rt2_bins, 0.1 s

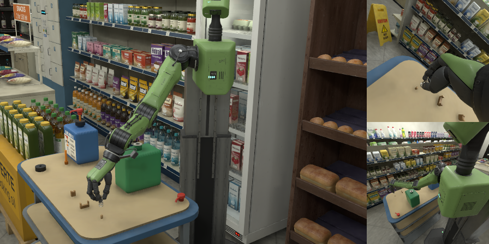R 618 -500 95, 0 0 -100, 62 -79 0, 8, tips 15 34 124, 23 55 126, 6 59 126, -10 42 57. Base. Camera 1997 -370 801, -95 11 -29, 11 99 2

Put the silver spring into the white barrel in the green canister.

0 129 129 130 128 128 128 255 128 128 128 128 128 128 128 128 128 128 128 128 128 128 128
